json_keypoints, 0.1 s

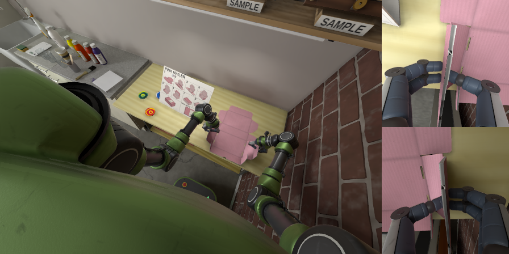R 534 -234 66, 0 2 -100, 3 -100 -2, 0, tips 0 -4 126, 12 12 129, -12 11 130. L 523 85 65, 0 -2 -100, 4 -100 2, 0, tips 0 4 126, 12 -11 129, -12 -12 129. Base. Camera 93 28 916, 41 21 -89, 44 -90 0
{"right": {"points": [534.2, -235.6, 185.8, 534.0, -223.6, 66.0, 534.7, -243.6, 65.7], "thumb": [0.0, -3.9, 126.5], "index": [11.5, 11.6, 129.5], "middle": [-11.5, 11.2, 129.5]}, "left": {"points": [523.0, 87.5, 185.2, 523.8, 74.7, 65.4, 523.1, 94.6, 65.0], "thumb": [0.0, 3.8, 126.2], "index": [11.5, -11.2, 129.1], "middle": [-11.5, -11.6, 129.4]}, "base": [0.0, 0.0, 0.000]}

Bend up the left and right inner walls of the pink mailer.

{"right": {"points": [497.4, -234.3, 185.0, 497.0, -221.5, 65.3, 497.7, -241.5, 64.8], "thumb": [0.0, 3.9, 119.8], "index": [11.5, 1.3, 124.3], "middle": [-11.5, 0.9, 124.3]}, "left": {"points": [487.9, 88.1, 184.5, 488.0, 73.9, 64.9, 487.4, 93.9, 64.2], "thumb": [0.0, -4.2, 119.7], "index": [11.5, -1.8, 124.0], "middle": [-11.5, -1.4, 124.3]}, "base": [-0.1, 0.0, 0.000]}
